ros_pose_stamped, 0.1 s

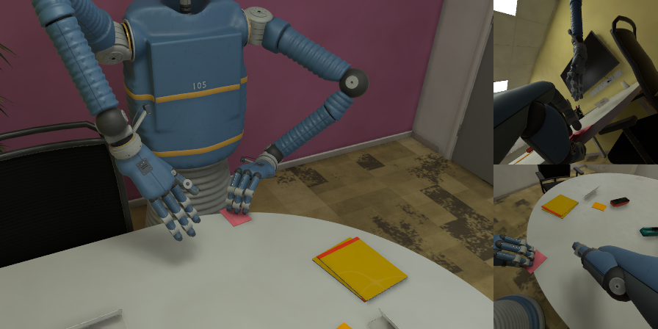R 482 -281 172, -49 16 -86, 83 37 -41, 43, tips 92 166 118, 46 225 160, 8 245 163, -30 232 155. L 455 0 7, 48 -59 -65, -40 50 -76, 29, tips 27 -48 198, 37 -103 199, 7 -102 200, -22 -103 194. Camera 1677 -615 1051, -75 40 -53, 45 89 3
right_pose: {position: {x: 0.4824, y: -0.2813, z: 0.1725}, orientation: {x: -0.554, y: -0.788, z: 0.077, w: 0.257}}
right_gripper: {position: 0.0432}
right_thumb: {thumb_x: 0.0921, thumb_y: 0.1657, thumb_z: 0.1182}
right_index: {index_x: 0.0462, index_y: 0.2246, index_z: 0.1601}
right_middle: {middle_x: 0.0079, middle_y: 0.2451, middle_z: 0.1626}
right_ring: {ring_x: -0.0302, ring_y: 0.2316, ring_z: 0.1552}
left_pose: {position: {x: 0.4551, y: 0.0000, z: 0.0070}, orientation: {x: -0.302, y: 0.855, z: -0.396, w: 0.143}}
left_gripper: {position: 0.0292}
left_thumb: {thumb_x: 0.0267, thumb_y: -0.0476, thumb_z: 0.1979}
left_index: {index_x: 0.0367, index_y: -0.1032, index_z: 0.1994}
left_middle: {middle_x: 0.0071, middle_y: -0.1022, middle_z: 0.1997}
left_ring: {ring_x: -0.0222, ring_y: -0.1032, ring_z: 0.1936}

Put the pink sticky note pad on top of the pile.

right_pose: {position: {x: 0.4826, y: -0.2814, z: 0.1730}, orientation: {x: -0.554, y: -0.789, z: 0.081, w: 0.255}}
right_gripper: {position: 0.0431}
right_thumb: {thumb_x: 0.0916, thumb_y: 0.1660, thumb_z: 0.1181}
right_index: {index_x: 0.0468, index_y: 0.2289, index_z: 0.1539}
left_pose: {position: {x: 0.4591, y: -0.0046, z: 0.0078}, orientation: {x: -0.302, y: 0.854, z: -0.398, w: 0.144}}
left_gripper: {position: 0.0217}
left_thumb: {thumb_x: 0.0267, thumb_y: -0.0516, thumb_z: 0.1979}
left_index: {index_x: 0.0367, index_y: -0.0993, index_z: 0.1994}
left_middle: {middle_x: 0.0071, middle_y: -0.0972, middle_z: 0.1997}
left_ring: {ring_x: -0.0222, ring_y: -0.0982, ring_z: 0.1936}
